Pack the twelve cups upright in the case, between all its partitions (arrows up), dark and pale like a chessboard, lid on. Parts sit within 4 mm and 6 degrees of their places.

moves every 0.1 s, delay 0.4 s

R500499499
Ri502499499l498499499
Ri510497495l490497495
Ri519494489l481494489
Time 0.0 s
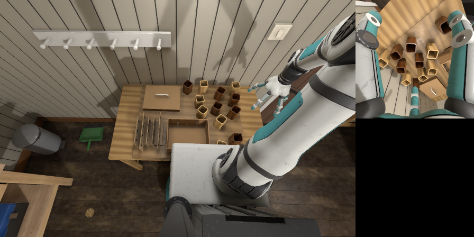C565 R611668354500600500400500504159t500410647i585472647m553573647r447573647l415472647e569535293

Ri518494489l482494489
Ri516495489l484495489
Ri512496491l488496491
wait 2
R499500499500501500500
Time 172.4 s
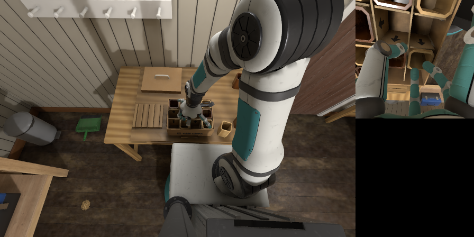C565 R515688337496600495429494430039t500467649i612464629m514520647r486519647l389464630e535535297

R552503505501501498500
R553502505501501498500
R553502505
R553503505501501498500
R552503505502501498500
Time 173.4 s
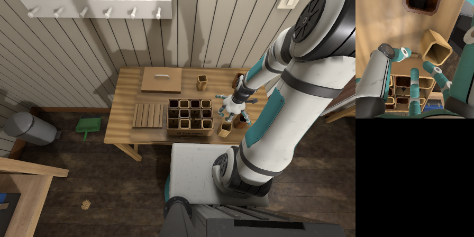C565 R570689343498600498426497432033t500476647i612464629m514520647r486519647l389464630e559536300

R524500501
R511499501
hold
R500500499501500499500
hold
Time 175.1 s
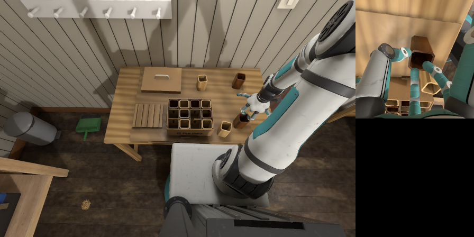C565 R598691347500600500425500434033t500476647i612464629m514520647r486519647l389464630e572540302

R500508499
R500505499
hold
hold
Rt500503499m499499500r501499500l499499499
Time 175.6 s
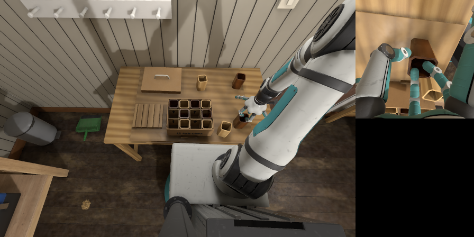C565 R598698347500600499425499434033t500476647i612464629m514520647r486519647l389464630e575544307

Rt500506499m497496500r503496500
Rt500509500m495493500r505493500
Rt500506500m494492500l499500500
Rt500505500m497495500
Rt500501499m500499499r501499499
Rt500506497i498500502m498497497r503496497l502501502
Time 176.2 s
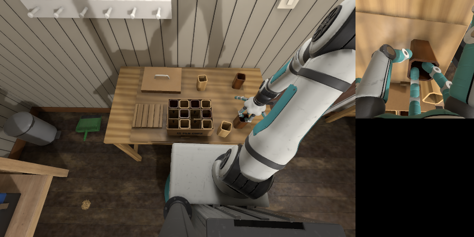C565 R598699347500600499425499434027t500480646i612464629m513518647r487517647l388463629e575545308

Rt500510494i495501504m496494495r505493495l505502505
R500498499t500511494i494502505m495493495r505492495l507502506
R500490499i494502505l506502505
R500480499i494502505l506502505
R500467499t500508495i494502505m497494496l506502505
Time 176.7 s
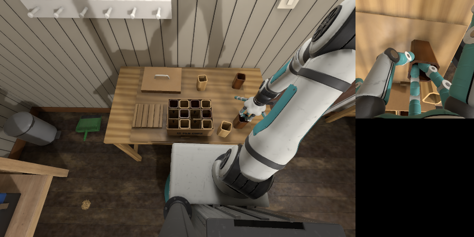C565 R598699347500600499425499434013t500486646i612464630m508512645r492512645l388464630e575545308

R499458499t500509495i494502504m496493496r504493496l506502505
R495453499t500510494i494502504m495492495r504492495
R489453498t500511493i494502504r505491495
R477460497499499499500i493502504m495492495
R465469496i493502504
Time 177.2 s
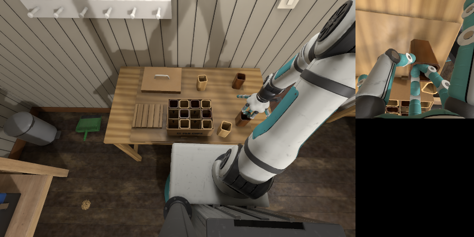C565 R598688347500600500425500434008t500488644i603467638m506510644r494510644l397466638e572540302

R457483495499499499500t500511493m495492495
R453494495498499499500i495502502
R451500495498499499500
R450502495499499499500
R450503494499499499500
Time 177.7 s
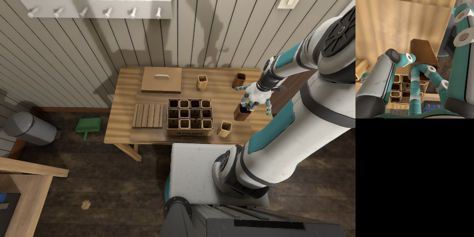C565 R586667346502600499426501433007t500489644i593470643m506510644r494510644l400468640e558530284

R451503494498499499500
R451503495
R451503495499500500500
R453502495499499500500
R457502495498499500500
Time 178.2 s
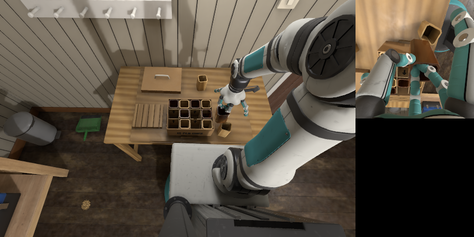C565 R558668343506600496427502431007t500489644i589471645m506510644r495510644l400468640e550528279

R468502497499500500500
R479501498499500500500
R490500499
R498500499500500501500
hold
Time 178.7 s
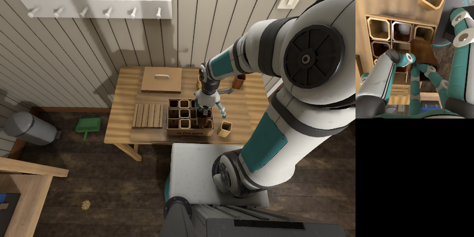C565 R533669340508599494428502430007t500489644i589471645m506510644r495509644l400468640e544528280

hold
hold
hold
hold
R502499500
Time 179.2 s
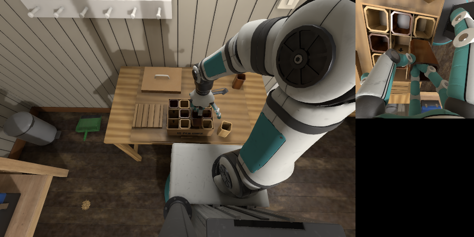C565 R529670340508599493428501431007t500489644i589471645m506510644r495509644l400468640e542529281

hold
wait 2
R501505498499499501500
R500511497498499502500
R500511496498500502500
R500508495
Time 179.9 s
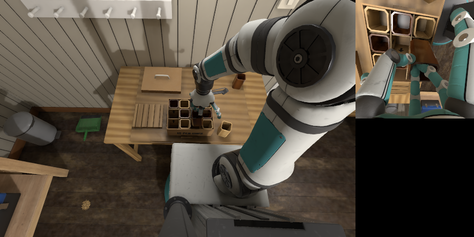C565 R529670340508599493428501431007t500489644i589471645m506510644r495509644l400468640e542529282

R500506495
R499505498
R498504500
R499504501
R503505501501499503500
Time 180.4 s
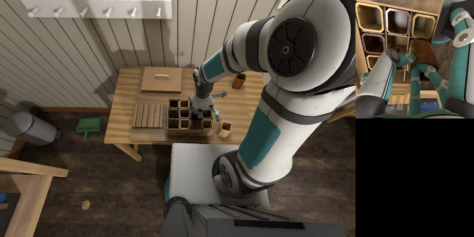C565 R528675338506599491429498430007t500489644i589471645m506510644r495509644l400468640e541530286

R507506500501500506500
R508508498501500507500
R507508498502500506500
R505505498
hold
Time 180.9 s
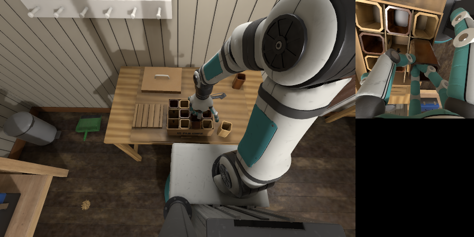C565 R528678339503600492429496430006t500489644i589471645m506509644r495509644l400468640e541531288

hold
Ri508497496l497499497
Ri509497495
Ri509497495
Ri508497495l497499497
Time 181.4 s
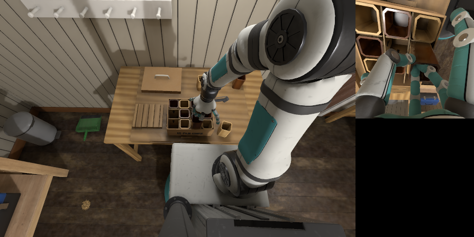C565 R530681338497600493429493430006t500489644i589471645m506509644r495509644l400468640e542531290

Ri508497495l496499497
Ri507498495l495499496
Ri505498496l495498496
Ri504499496l496498496
Ri505499496l496498496
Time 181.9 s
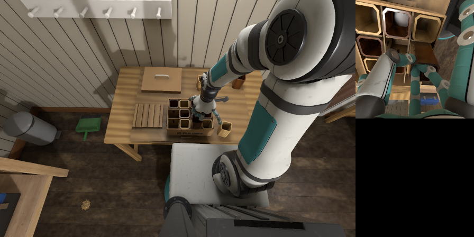C565 R530681338497600493429493430006t500489644i600467639m506509644r495509644l397467637e542531290

Ri505498495l496499496
Ri505498496
hold
R501501499
R502510498500500502500
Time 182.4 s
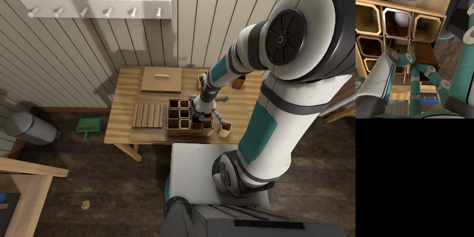C565 R530681338497600493429493430006t500489644i608465633m506509644r495509644l391464631e542531290

R503520498500500503500
R503528498
R502531499
R501526499
R501517499
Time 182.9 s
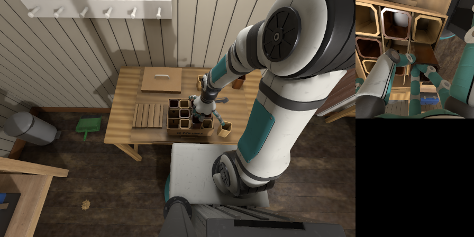C565 R530684338495600493429492430006t500489644i612463629m506509644r495509644l389464630e542532292

R501508498
Rt500510494
Rt500507496r504491494
hold
Rt500491504i501500500m505505502r495505502l501500502
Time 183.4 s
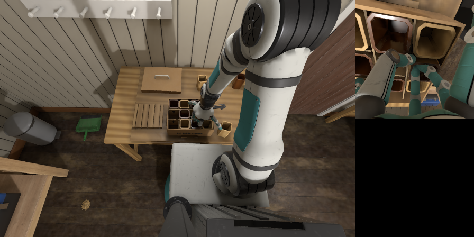C565 R531697338494600493429491430006t500490643i612463629m506510644r495510644l389464630e540539307

Rt500486504m507507502r492507502
R500501497t500481505m509509502r490509502l500500501
R499501497t500480505m508507501r491507501l499500499
R500502497t500481506
R500502497t500482506m501501501r499502501
R500501497t500483506r501500500
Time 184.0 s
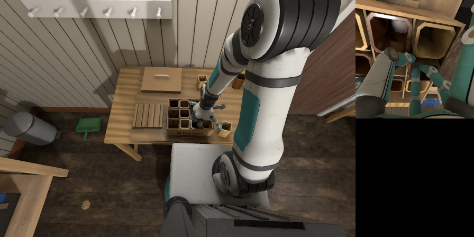C565 R530697338494600494429492430017t500487643i613463629m509515646r491515646l389464630e540539307

R501497498t500483506m499499500r502499500l498499498
R501491498t500484506
R503481500t500488505
R508475502501501500500t500492504l496499496
R523481504501505499500t500503500
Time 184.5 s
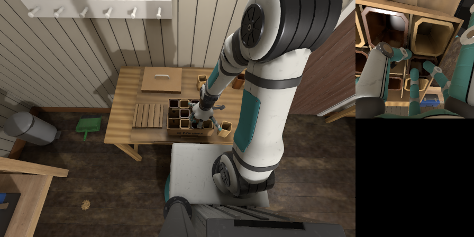C565 R530696337495600494429492430034t500475645i613463629m515520647r485520647l391465633e540539306

R538491506501508499500t500511497
R545498507501509498500t500512496
R547503504501509497500
R547505498501509497500t500504499
R546505492502509497500
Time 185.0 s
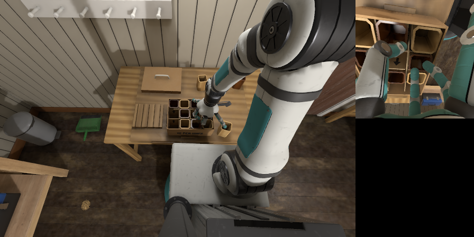C565 R537688338495600495426493433040t500465650i613463629m514519647r486519647l391465633e544534297

R542504486502509497500
R537503483502508498500
R528502486501506498500
R519502489501504498500
R509501494
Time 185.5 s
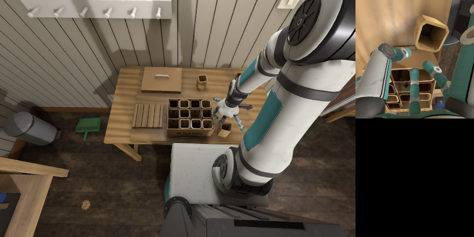C565 R562690338498600498415497447033t500476647i613463629m514519647r486519647l391465633e554534298

hold
hold
hold
hold
R501506499
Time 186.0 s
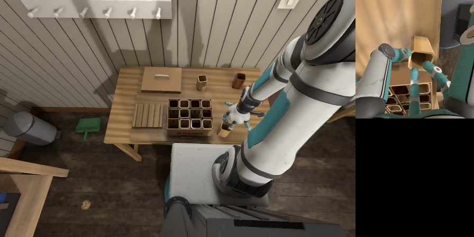C565 R573691333500600500411500454032t500476647i613463629m514519647r486519647l391465633e560534296

R501512500
R500513500499501500500
R500511500
R500510499
R500509498
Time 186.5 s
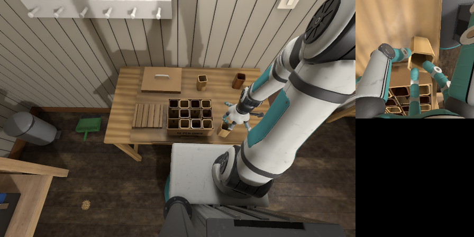C565 R573693333500600500411500454032t500476647i613463629m514519647r486519647l391465633e560535297

hold
R501501499
hold
hold
Rt500502500m499499500r501499500
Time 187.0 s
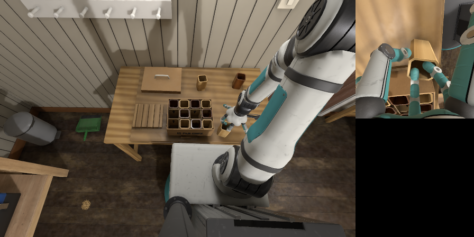C565 R572699333500600499411500455032t500476647i613463629m514519647r486519647l391465633e562539304

Rt500506500m497496500r503496500
Rt500509500m495493500r505493500
Rt500506500m494492500
Rt500506500m496496500
Rt500502499m499499499r501499499
Rt500507496i498501502m497497497r503496497l497499498
Rt500512492i495502504m495492494r506492494l501500500
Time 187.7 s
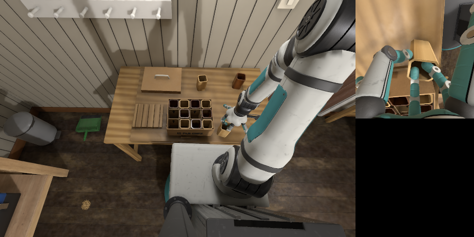C565 R573699333500600499411500455024t500481647i613463629m512516647r488516647l391465633e563539305

R500498499t500514491i494502506m493490493r507490493l504501503
R500490499i494502505r505491494l506502505
R500481499t500512493i494502505l506502505
R500469499i494502505r505491495l506502505
R498460500501499500500i494502505l506502504
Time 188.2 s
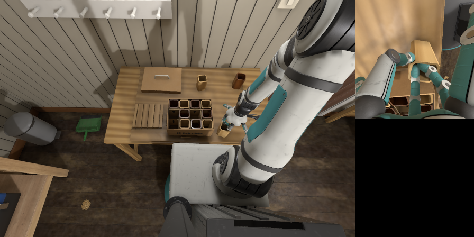C565 R573699333500600499411500455010t500488645i611464631m507511645r493511645l391465632e563539305

R493455503501498500500i494502504l505502504
R486456506500497500500i497501502l503501502
R476462510501495499500m495491494l503501502
R468470514501494498500i497501501l500500499
R461482517501493498500
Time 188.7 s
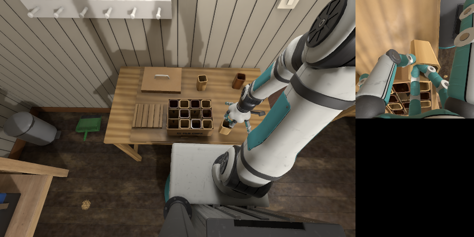C565 R572686333501600500411501454007t500490644i603467638m506510644r494510644l399467639e557532290

R458492519502491499500i496501502
R457499520502491499500i495502503
R457502519502491498500i494502503
R458503518502492498500
R462504517502493498500
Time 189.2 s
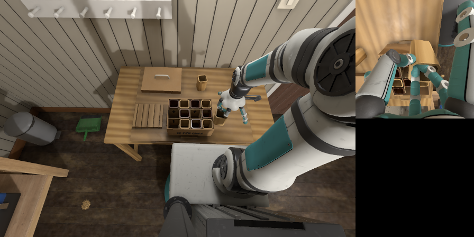C565 R557668340504600502416505446007t500489644i596469642m506510644r494510644l405469643e549527273

R472503513502494499500
R482501508501496500500i499500500
R491500503
hold
hold
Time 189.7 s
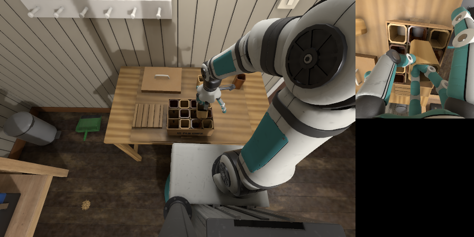C565 R534668350509599507426511434007t500489644i590471645m506510644r494510644l405469643e544529281

hold
R501504499500499501500
R501509499
R502510499500499501500
R501509499
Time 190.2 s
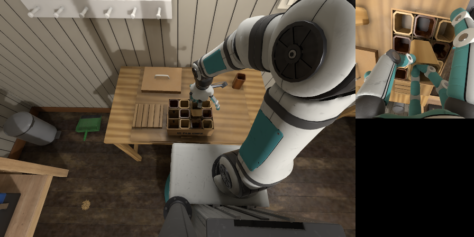C565 R529669352509599508429512431007t500489644i589471645m506510644r494510644l405469643e542529283

R499508496
R497507495500500501500
R501508499497500503500
R507509505495500506500
R509510507494500507500
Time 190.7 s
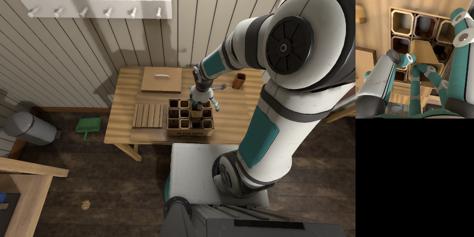C565 R529674352507599508429511430007t500490644i589471645m506510644r494510644l405469643e541530287

R508509506494500506500
R505505503497500504500
hold
R501499498
hold
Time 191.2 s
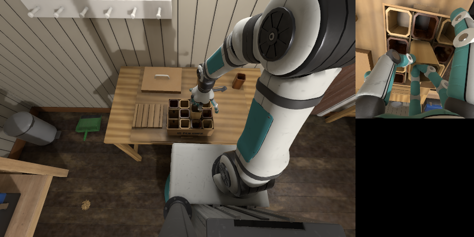C565 R530679353500600501429501430007t500490644i589471645m506510644r494510644l405469643e541533294

hold
hold
Ri509497495m495492495l496499498
R501499499
Ri509497495
